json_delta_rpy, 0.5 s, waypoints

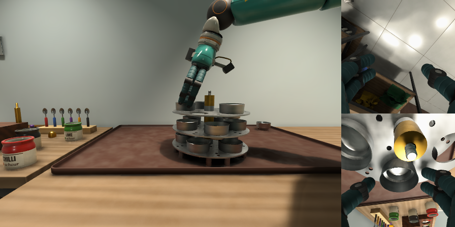R 430 -414 147, 29 21 -93, -58 82 0, 65, tips 0 -42 145, 12 41 146, -12 40 147. L 456 357 176, 0 0 -100, 24 97 0, 66, tips 0 42 145, 12 -41 147, -12 -40 147. Base. Head -46 7. Camera 158 -66 160, 69 -71 -12, -72 -70 0

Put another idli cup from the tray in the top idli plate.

{"right": {"position": {"x": 2.3, "y": -68.5, "z": 45.7}, "rotation": {"roll": 0.0, "pitch": -0.1, "yaw": -4.2}, "grip": 0.53, "thumb": {"thumb_x": 0.0, "thumb_y": -0.8, "thumb_z": 0.0}, "index": {"index_x": 0.0, "index_y": 0.4, "index_z": 0.0}, "middle": {"middle_x": 0.0, "middle_y": 1.2, "middle_z": 0.0}}, "left": {"position": {"x": -0.3, "y": -0.1, "z": -0.1}, "grip": 0.53, "thumb": {"thumb_x": 0.0, "thumb_y": 0.2, "thumb_z": -0.1}, "index": {"index_x": 0.0, "index_y": 0.1, "index_z": -0.2}, "middle": {"middle_x": 0.0, "middle_y": -0.4, "middle_z": 0.0}}, "base": {"forward": 0.0, "left": -0.1, "turn_left": 0.0}, "head": {"pan": 0.2, "tilt": 0.0}}
